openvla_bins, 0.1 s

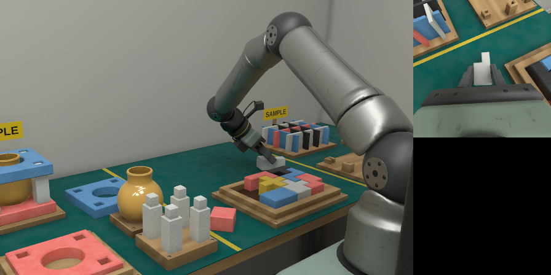R 187 59 1308, 67 63 39, 29 25 -92, 39. Base. Camera 440, 2 -96 -27

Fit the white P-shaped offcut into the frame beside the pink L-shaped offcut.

123 121 113 128 123 127 88 128 128 128
